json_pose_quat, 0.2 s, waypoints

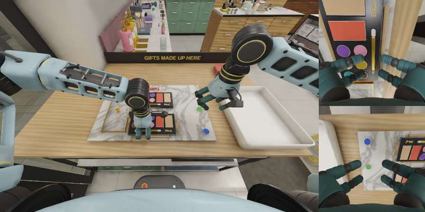R 376 -199 157, 0 0 -100, 0 100 0, 37, tips 19 -27 111, 19 27 111, -19 27 111, -19 -26 111. L 341 59 41, -1 0 -100, -100 1 1, 29, tips 19 23 109, 19 -22 109, -19 -22 109, -19 21 109. Base. Head 0 52. Camera 128 -2 481, 61 0 -79, 0 -100 0
{"right": {"position": [0.376, -0.199, 0.157], "rotation": [0.001, 0.001, -1.000, 0.000], "gripper": 0.037, "thumb": [0.019, -0.027, 0.111], "index": [0.019, 0.027, 0.111], "middle": [-0.019, 0.027, 0.111], "ring": [-0.019, -0.026, 0.111]}, "left": {"position": [0.341, 0.059, 0.041], "rotation": [0.006, 0.704, -0.710, -0.004], "gripper": 0.029, "thumb": [0.019, 0.023, 0.109], "index": [0.019, -0.022, 0.109], "middle": [-0.019, -0.022, 0.109], "ring": [-0.019, 0.021, 0.109]}, "base": [0.000, 0.000, 0.000], "head": [-0.001, 0.909]}

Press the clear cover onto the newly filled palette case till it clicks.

{"right": {"rotation": [0.001, 0.001, -1.000, 0.001], "thumb": [0.019, -0.026, 0.110], "ring": [-0.019, -0.027, 0.111]}, "left": {"position": [0.391, 0.145, 0.058], "rotation": [0.006, 0.704, -0.710, -0.005], "gripper": 0.032, "thumb": [0.019, 0.024, 0.109], "index": [0.019, -0.024, 0.109], "middle": [-0.019, -0.024, 0.109], "ring": [-0.019, 0.024, 0.109]}, "head": [0.003, 0.907]}
